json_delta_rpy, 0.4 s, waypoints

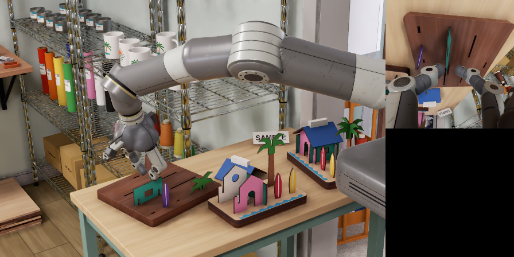R 582 417 108, 20 -25 -95, 94 32 11, 17, tips 0 -21 176, 30 124 157, 0 19 178, -30 125 157. Camera -804 1005 837, 82 -43 -38, -48 -88 -4

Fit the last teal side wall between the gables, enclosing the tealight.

{"arm": {"position": {"x": 2.0, "y": 3.6, "z": -33.9}, "rotation": {"roll": 0.5, "pitch": -0.3, "yaw": -0.9}, "grip": 0.12, "thumb": {"thumb_x": 0.0, "thumb_y": -0.2, "thumb_z": 0.1}, "index": {"index_x": 0.0, "index_y": -0.3, "index_z": 0.4}, "middle": {"middle_x": 0.0, "middle_y": -0.7, "middle_z": -0.1}, "ring": {"ring_x": 0.0, "ring_y": 0.3, "ring_z": 0.2}}}
